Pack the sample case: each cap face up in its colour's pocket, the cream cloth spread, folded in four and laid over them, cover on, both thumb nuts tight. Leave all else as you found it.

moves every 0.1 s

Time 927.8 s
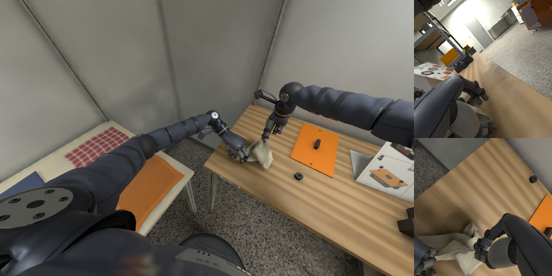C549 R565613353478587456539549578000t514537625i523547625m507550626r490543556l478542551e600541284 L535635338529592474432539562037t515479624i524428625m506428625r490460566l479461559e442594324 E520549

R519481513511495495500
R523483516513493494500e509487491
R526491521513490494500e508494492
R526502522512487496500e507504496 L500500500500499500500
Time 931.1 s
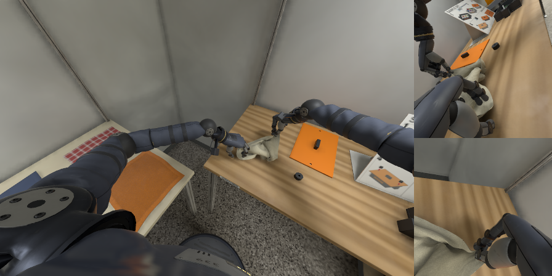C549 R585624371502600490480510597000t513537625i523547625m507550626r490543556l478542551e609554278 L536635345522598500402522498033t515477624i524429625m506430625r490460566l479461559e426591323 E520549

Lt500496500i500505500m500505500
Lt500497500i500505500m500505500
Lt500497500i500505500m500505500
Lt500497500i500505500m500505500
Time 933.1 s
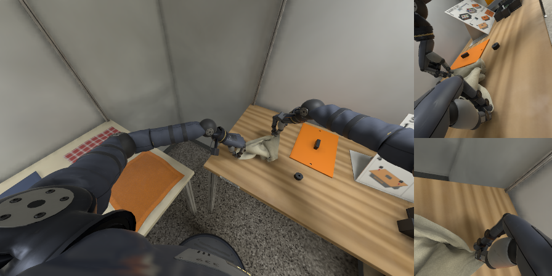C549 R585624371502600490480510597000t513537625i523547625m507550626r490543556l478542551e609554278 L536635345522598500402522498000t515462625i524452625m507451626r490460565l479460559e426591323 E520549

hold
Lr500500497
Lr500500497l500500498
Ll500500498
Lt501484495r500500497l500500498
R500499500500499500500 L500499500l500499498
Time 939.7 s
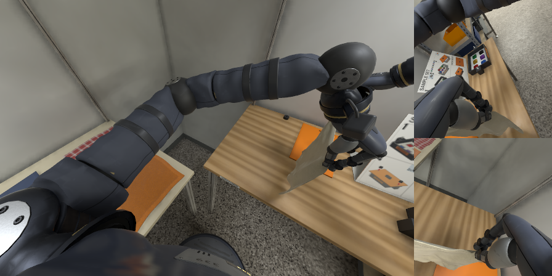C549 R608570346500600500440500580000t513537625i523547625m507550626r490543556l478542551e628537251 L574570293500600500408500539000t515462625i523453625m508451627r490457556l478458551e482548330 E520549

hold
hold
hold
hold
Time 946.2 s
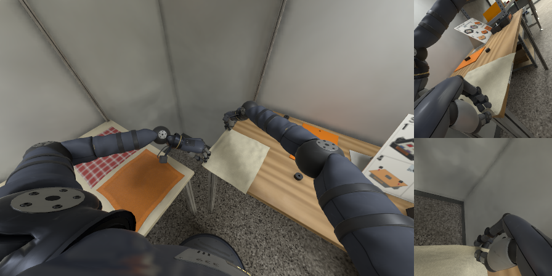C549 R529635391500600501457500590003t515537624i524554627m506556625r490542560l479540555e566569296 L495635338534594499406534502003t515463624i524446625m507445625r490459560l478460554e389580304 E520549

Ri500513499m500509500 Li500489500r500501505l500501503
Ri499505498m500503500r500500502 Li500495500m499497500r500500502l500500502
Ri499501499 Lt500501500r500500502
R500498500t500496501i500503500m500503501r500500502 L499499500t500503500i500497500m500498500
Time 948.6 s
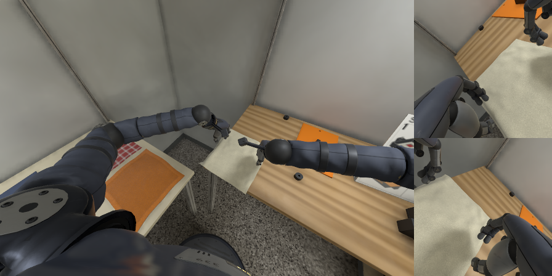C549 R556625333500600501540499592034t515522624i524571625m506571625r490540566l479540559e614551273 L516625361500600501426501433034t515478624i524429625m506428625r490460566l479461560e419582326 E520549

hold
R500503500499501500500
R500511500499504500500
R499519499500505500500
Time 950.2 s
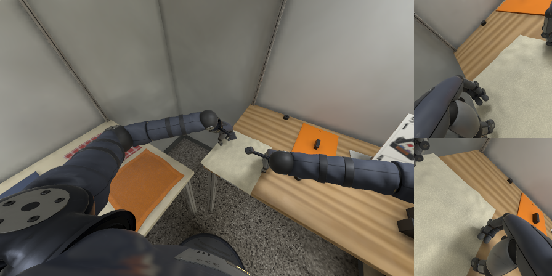C549 R564637331500600500547500588034t515522624i524571625m506571625r490540566l479540559e617558269 L521630362500600500431500428034t515478624i524429625m506428625r490460566l479461560e425585326 E520549

hold
hold
R497495501 L495505499
R494492503500499500500 L491510499
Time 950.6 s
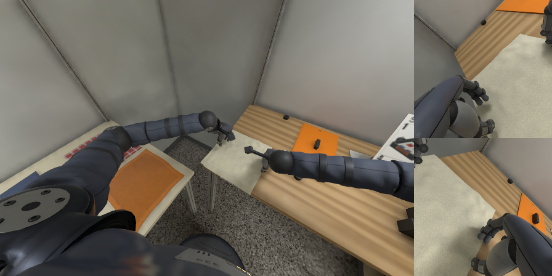C549 R563636331500600500547500588034t515522624i524571625m506571625r490540566l479540559e617558269 L519631362500600500431500428034t515478624i524429625m506428625r490460566l479461560e424586326 E520549

R489494505500497500500e493496508 L489513499
R486500505500496500500e491498510 L491513499
R490506503 L495513499
R496509501500499500500 L499511500
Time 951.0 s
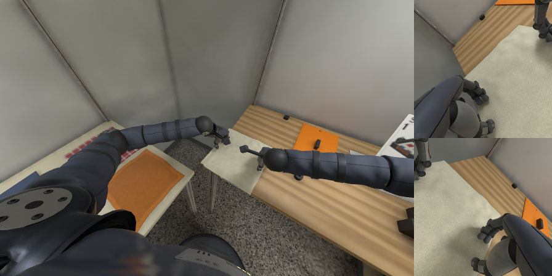C549 R560636333500600500543500590034t515522624i524571625m506571625r490540566l479540559e615557272 L517636361500600500431500428034t515478624i524428625m506428625r490460566l479461560e421587324 E520549

R499507499 L501507500
hold
hold
hold
hold
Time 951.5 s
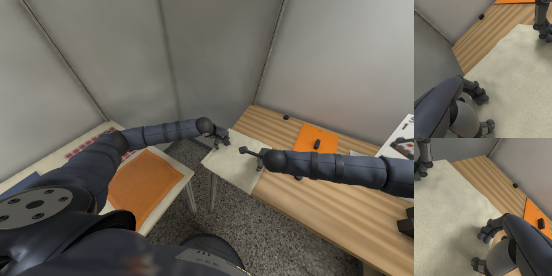C549 R559637333500600500543500590033t515523624i524571625m506571625r490540566l479540559e614558273 L517638362500600500431501428034t515478624i524429625m506429625r490460566l479461560e422588324 E520549

R501502500t500505500i500497500m500496500 L500502500t500496500i500504500m500504500
Ri500496500 Lt500495500i500505500
Rt500505500i500496500m500495500 Li500505500m500505500
Rt500505500i500496500m500495500 Lt500495500i500505500m500505500
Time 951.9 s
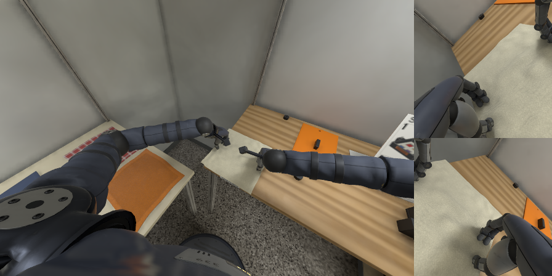C549 R559637333500600500543500590025t515526624i524567625m506567625r490540566l479540559e614558273 L517638362500600500431501428026t514474624i524433625m506433625r490460566l479461560e422588324 E520549

Ri500496500 Lt501495500i500505500m500505500
Rt500504500i500496500m500495500 Li500505500m500505500
Rt500504500i500496500m500495500 Lt501495500i500505500m500505500
Rt500505500i500496500m500495500 Lt501495500i500505500m500505500
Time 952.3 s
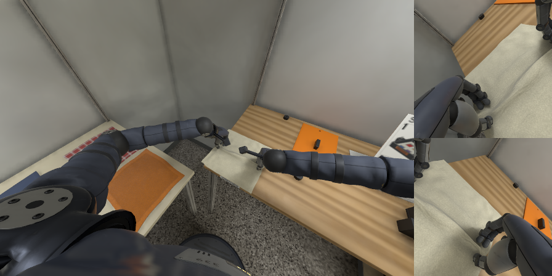C549 R559637333500600500543500590016t515530625i524563625m506561625r490540566l479540559e614558273 L517637362500600500431501428016t514470625i524439626m506439625r490460566l479461560e422588324 E520549

Rt500505500i500496500m500495500 Lt501494500i500506500m500505500
Rt500505500i500495500m500495500 Lt501494500i500506500m500505500
Rt500505500i500495500m500495500 Lt501494500i499506500m500505500
Rt500505500i500495500m500495500 Lt500494500i499507500m500505500
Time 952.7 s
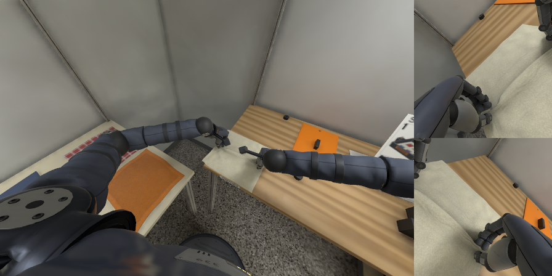C549 R559637333500600500543500590005t515535625i524557625m506555625r490540566l479540559e614558273 L517637362500600500431501428004t515464625i524445626m506445625r490460566l479461560e422588324 E520549

Rt500506500i500495500m500495500 Lt500494500i500507499m500505500
Rt500506500i500495500m500495500 Lt500494500i500508498m500505500
Rt500506500i500494500m500495500 Lt500492499m500506499
Rt500508499i500494499m500494499 Lt500494499i499502500m500502499
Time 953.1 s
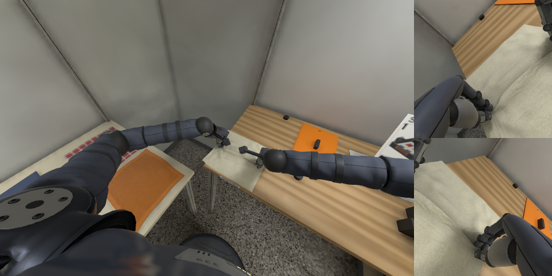C549 R559637333500600500543500590000t515538626i524552626m506551626r490540566l479540559e614558273 L517637362501600501431501428000t515462626i525452625m507448626r490460566l479461560e422588324 E520549

Rt500505499i499496499m500498499 Lt501490497i498504499m499505498r500500499l500500499
Rt501510497i498496499m500495498r500500499 Lt501485495i498506498m499507497r500500497l500500497
Rt501515495i498494498m499493497r500500497l500500497 Li498507497m499507496l501500497
Ri498493497m499492496 Lr500500497
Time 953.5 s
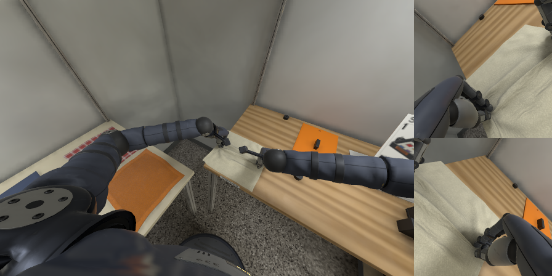C549 R559637333500600500543500590000t515539626i524551626m507550626r490540564l479540558e614558273 L517637362501600501431501428000t514461625i524453625m506448626r490460564l479461557e422588324 E520549

Rt501515495m499493496r500500497 Lr500500497l501499497
Rr500500497l501500498 Lt502486495r500500497
Rr500500497l501501498 Lr500500497l500500498
Rr500500497l501501498 Lr500500497l500500498
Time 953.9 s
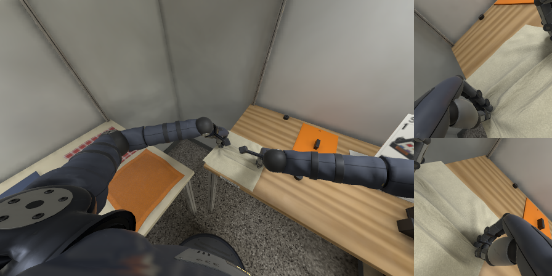C549 R559637333500600500543500590000t515540626i524551626m507551626r490540560l479540555e614558273 L517637362501600500431501428000t514460625i524453625m506448626r490460560l479461554e422588324 E520549

Rr500500497l500500498 Ll500500498
Rl500500498 Lr500499498l500499498
Rr500501498l500500498 Lr500499498
R500502500l500501498 L499501501l500499499
R501496500r499501499 L499495501r499499499l500499499
R501488500r499501499 L499488501
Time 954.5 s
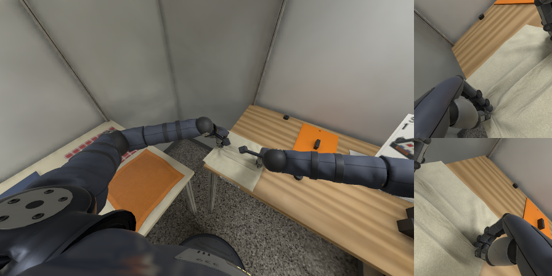C549 R559637333500600500543500590000t515540625i524551626m507551626r490541557l479541552e614558273 L517637362500600500431500428000t514460625i524454624m506448626r490459557l479459552e421588324 E520549

R502479501l500501499 L500479502r500499499l500499499
R501474500r500501499e503483498 L501474501r500498499
R501478500r500501499 L501476501
R501485500r500502499 L500484501
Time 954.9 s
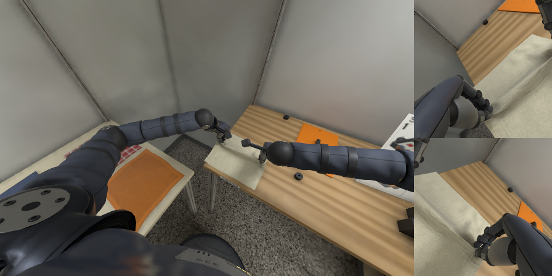C549 R560627333500600500543500590000t515540625i524551626m507551626r490542556l478542551e615552272 L517627362500600500431500428000t514460625i524454624m506448626r490458556l478458551e421584326 E520549

R501492501 L500492501
hold
hold
hold
hold
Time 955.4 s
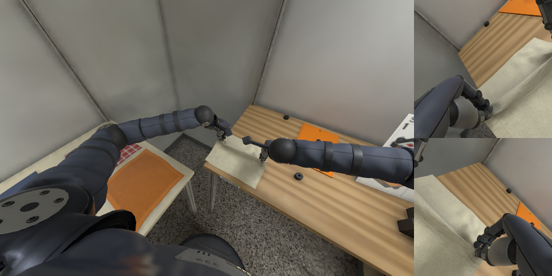C549 R560625333500600500543500590000t515540625i524551626m507551626r490543556l478542551e616551271 L517625362500600500431500428000t514460625i524454624m506448626r490457556l478458551e421583326 E520549

R503490501 L503490502
R507479503 L507479504e508488508
R513468506 L513468507
R518463509 L518463509
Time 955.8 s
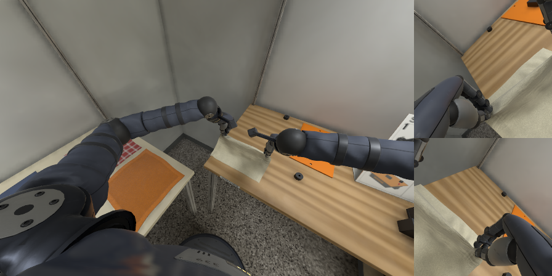C549 R564615335500600500543500590000t515540625i524551626m507551626r490543556l478542551e618546269 L521615365500600500431500428000t514460625i524454624m506448626r490457556l478458551e425579329 E520549

R522461512e510477485 L522461511
R525463513e508479486 L525463513
R528466515e507482486 L528466515
R528472514 L527471514
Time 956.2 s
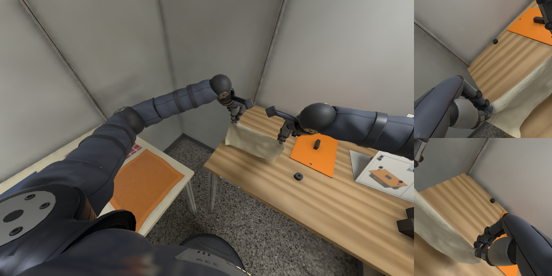C549 R575600341500600500543500590000t515540625i524551626m507551626r490543556l478542551e621538263 L532600370500600500431500428000t514460625i524454624m506448626r490457556l478458551e437572334 E520549

R516489504503500499500 L516489504502500499500
R502508491505500497500 L502508492504500497500
R490524480507500496500 L489524481506500494500
R483532475508500496500 L482532475507500493500
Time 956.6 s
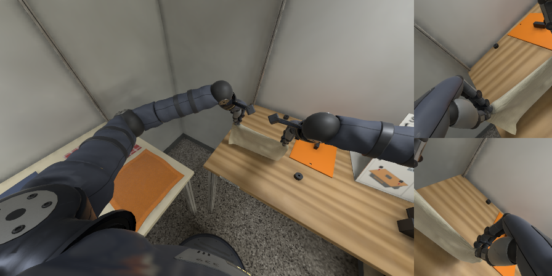C549 R575605337504600508543491590000t515540625i524551626m507551626r490543556l478542551e623539259 L532605366506600507431509428000t514459625i524454624m506448626r490457556l478458551e436575333 E520549

R480536473510500495500 L480536473508500492500
R481536472511500494500e496525509 L481536473509500491500
R482535472512500494500 L481535472509500491500
R482534472512500494500 L481535472509500491500
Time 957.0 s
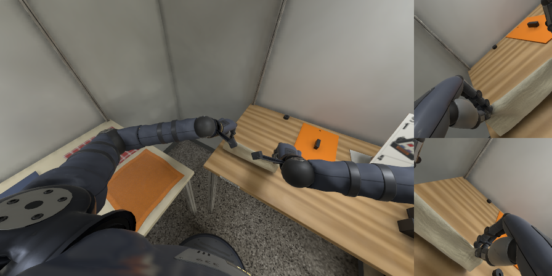C549 R568619325512596524541473587000t514540625i524551626m507551626r490543556l478542551e622550262 L524619355518596520434527430000t514459625i524454624m506448626r490457556l478458551e420587324 E520549

R481534473512500495500e487536515 L481534473509500491500e467523469
R482533474511500495500e484536515 L482533474509500492500
R485526479509500496500e485530513 L485526479507500494500
R489518485506500497500e488524508 L490519485505501496500
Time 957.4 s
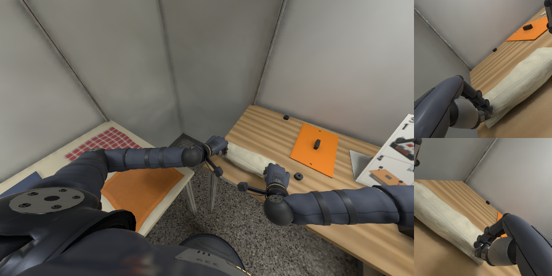C549 R561632316518591538539458582000t514540625i524551626m507551626r490543556l478542551e617565268 L518632345529591530437542434000t514460625i524454624m506448626r490457556l478458551e408596311 E520549

R495509493 L495509493
L499503498501500499500
R501501500500500500500
hold
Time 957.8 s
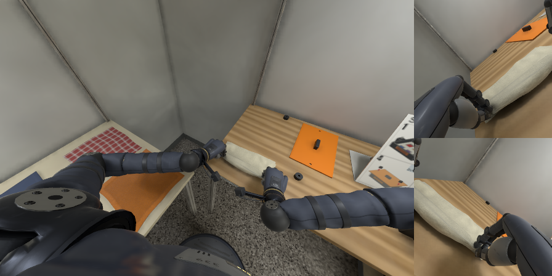C549 R560634315519590539539456581000t514540625i524551626m507551626r490543556l478542551e615569269 L517634344530590532438544435000t514460625i524454624m506448626r490457556l478458551e406598308 E520549

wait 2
Ri498494498m499493497 Lm500507497
Rt501508497i499498499m499498498r500499502l500499501 Lt502493497i500499500m500503498r500501502l500501501
Rt501498498i500507500m500507499r500499504l501499503 Lt501503499i501491502m500494499r500501504l501502505
Rt501491499i500513500m500513499r500497507l501498507 Lt501510500i501485502m500489500r500501506l500501505
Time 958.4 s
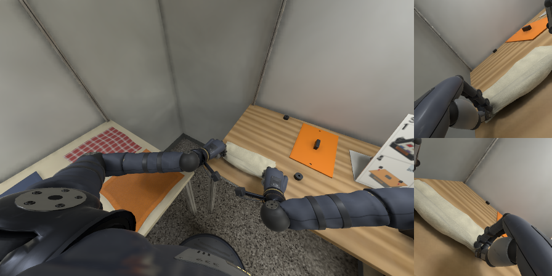C549 R560634315519590539539456581000t514539625i524551626m506551626r490543557l478541551e615569269 L517634344530590532438544435000t515460625i524453624m506448626r490458557l478459551e406598308 E520549

Rt500489499i500515501m500513500r500498508l500499504 Lt500512500i500485501m500488500r500501505l501502507
Ri500508500 Lt500509500i499489500r500500502
Rt500496500m500503500r500500502l500500502 Lm500497500r500500502
Rr500500501 Lr500500502
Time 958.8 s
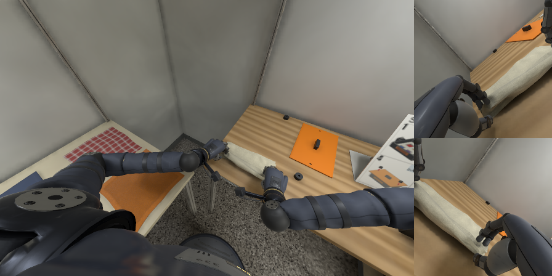C549 R560634315519590539539456581020t515529624i524565626m506565625r490540565l478540557e615569269 L517634344530590532438544435020t515471624i524436626m506435625r490459563l479461559e406598308 E520549

Rr500500501
Rl500500501e505512490 Lr500500502
Re508526479
R500500500e508531474 Lr500501501
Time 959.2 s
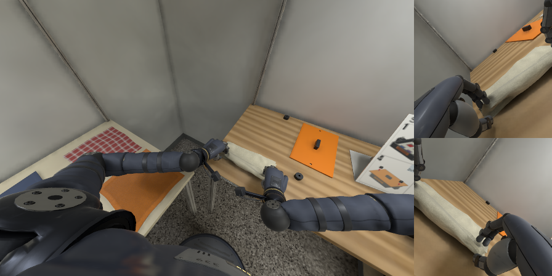C549 R560633315519590539539457581020t515529624i524564625m506565625r490540566l478540559e617574264 L517633344530590531438544435021t515471624i524436626m506435625r490459565l479461559e406598308 E520549

Rl501499501e506530473 Lr500501501
Re503530473
Re501529474
Re499529474
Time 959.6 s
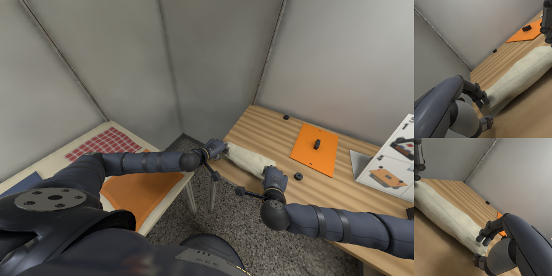C549 R560633315519590539539457581020t515529624i524564625m506565625r490540566l479539560e618587253 L517633344530590532438544435021t515471624i524436626m506435625r490460566l479461559e406598308 E520549

Re497528473
Re494528473
Re492526474
Re490526475
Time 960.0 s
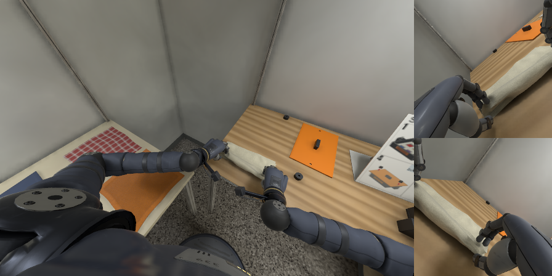C549 R560633315519590539539457581020t515529624i524564625m506565625r490540566l479539560e615599242 L517633344530590532438544435021t515471624i524436626m506435625r490460566l479461559e406598308 E520549

Re488526475
Re486526474
Re483525474
Re481524475
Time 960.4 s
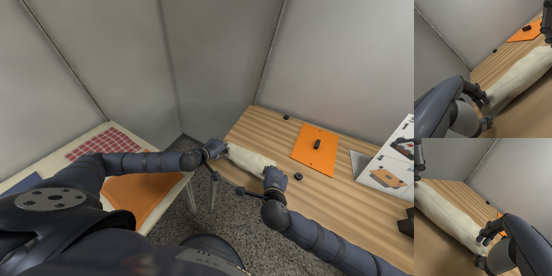C549 R560633315519590539539457581020t515529624i524564625m506565625r490540566l479539560e609609231 L517633344530590532438544435021t515471624i524436626m506435625r490460566l479461559e406598308 E520549

R499499499t500495500i500506500m500505500e481521478 L499498499t500505500i500495500m500495500
R498491496t500492500i500508500m500508500e488512487 L497492497t500508500i500492500m500493500
R496482494500499500500 L494484496
R493477496499495499500 L489475497499500501500
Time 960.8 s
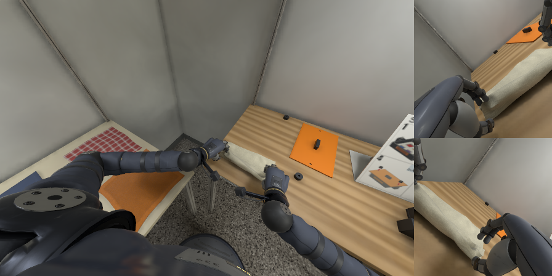C549 R560631314519590539539457581032t515524624i524571625m506570625r490540566l479539560e604615226 L516631343530590532438544435032t515477624i524430626m506430625r490460566l479461559e405596308 E520549

R491478501497490499500t500499500 L485470501498502503500
R491486508494482498500 L480472515494507508500m500499500
R493494514492475498500 L477476528491511512500
R494498518491473498500 L476477537489512514500
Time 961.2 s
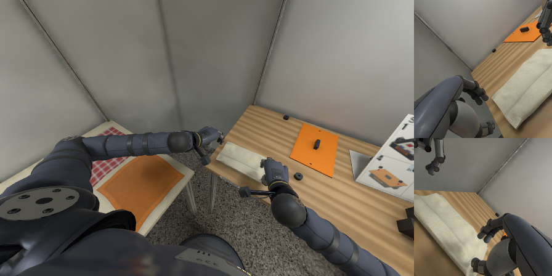C549 R555623316512593536515463592036t515521624i524572625m506573625r490540566l479539560e610609230 L508619349522595522428532438037t515479624i524428626m506428625r490460566l479461559e399581314 E520549

R493500520490473498500 L476478539489511514500
R492501522490472498500e520470521 L477480536489511513500
R492502523490470498500 L479483532490510512500
R492502523490470498500 L485486524492509509500
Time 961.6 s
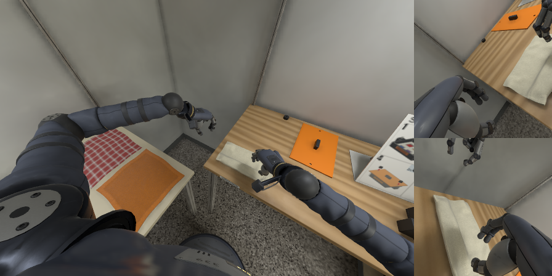C549 R552624325503597525475477594036t515521624i524572625m506573625r490540566l479539560e618597239 L497610364505600505415507448037t515479624i524428626m506427625r490460566l479461559e399567319 E520549

R492502523490470498500 L490491515495506506500
R492502524490470498500 L495495508497503503500
R491501524490471498500
R491501523491473498500
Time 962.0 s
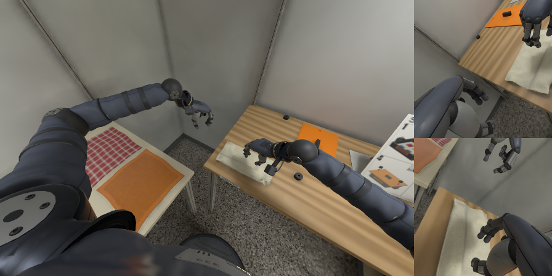C549 R548625334499600510436492577036t515521624i524572625m506573625r490540566l479539560e618587253 L494608368500600500412500452037t515479624i524428626m506427625r490460566l479461559e401565322 E520549

R492501520492476498500
R494501514494482499500
R496500509496488499500
R498500504498493500500 L500500499
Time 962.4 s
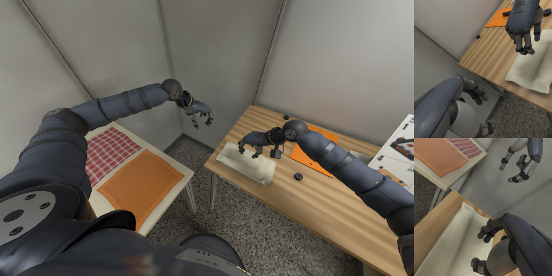C549 R545625340500600500417500556036t515521624i524572625m506573625r490540566l479539560e612583264 L494608368500600500412500452037t515479624i524428626m506427625r490460566l479461559e401565321 E520549

hold
hold
R500509498
R500518497
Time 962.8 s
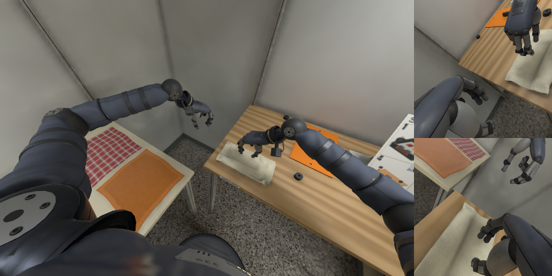C549 R545627341500600500416500554036t515521624i524572625m506573625r490540566l479539560e612584265 L494608368500600500412500452037t515479624i524428626m506427625r490460566l479461559e401565321 E520549

R500523496
R500522497500499500500
R499520498
R499516499
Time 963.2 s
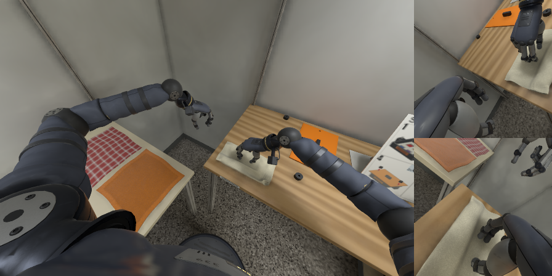C549 R545636339500600500416500554036t515521624i524572625m506573625r490540566l479539560e611588263 L494608368500600500412500452037t515479624i524428626m506427625r490460566l479461559e401565321 E520549

R500509500
hold
Rt500505500i500495500m500496500
hold
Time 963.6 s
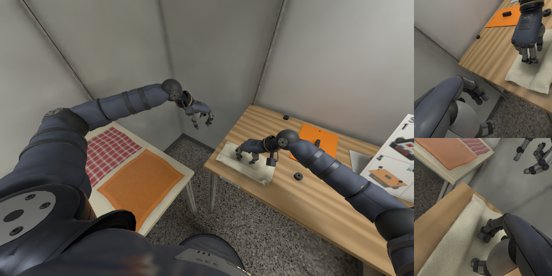C549 R545637340500600500416500554035t515521624i524572625m506572625r490540566l479539560e610589263 L494608368500600500412500452037t515479624i524428626m506427625r490460566l479461559e401565322 E520549

Ri500495500m500496500
Rt500504500i500495500m500496500
Rt500504500i500495500m500496500
Rt500504500i500495500m500496500
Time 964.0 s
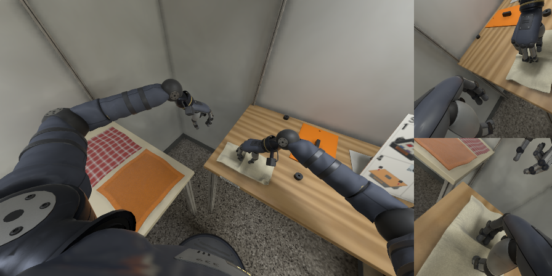C549 R545637340500600500416500554026t515525624i524566625m506567625r490540566l479539560e610589263 L494608368500600500412500452037t515479624i524428626m506427625r490460566l479461559e401565322 E520549

Rt500504500i500495500m500496500
Rt500505500i500495500m500496501
Rt500505500i500494500m500496501
Rt500505500i500494500m500495500
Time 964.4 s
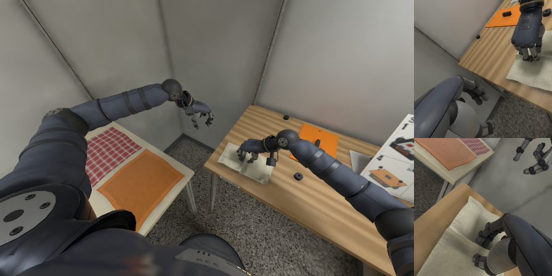C549 R545637340500600500416500554016t515529625i524560626m506561626r490540566l479539560e610589263 L494608368500600500412500452037t515479624i524428626m506427625r490460566l479461559e401565322 E520549

Rt500506500i500494500m500494500
Rt500507500i500494500m500495500
Rt500507500i500494500m500495500
Rt500502499i500494499m500494500
